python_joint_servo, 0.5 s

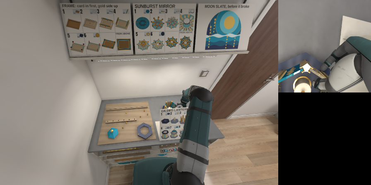R joints 24 57 76 44 94, 636 -216 930, 31 52 -80, -35 -72 -60, 11, tips 15 28 125, 15 65 126, 7 43 74. Torso joints 748. Base. Camera 24 173 1706, 74 1 -68, 1 -100 0
arm.servo_j([0.411, 1.002, 1.335, 0.765, 1.643])
arm.gripper.move(0.011)
arm.move_thumb(0.015, 0.028, 0.125)
arm.move_index(0.015, 0.065, 0.126)
arm.move_middle(0.007, 0.043, 0.074)
torso.move(0.748)
base.move(0.000, 0.000, 0.000)

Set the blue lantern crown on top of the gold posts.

arm.servo_j([0.411, 0.930, 1.350, 0.822, 1.644])
arm.move_middle(0.006, 0.043, 0.073)
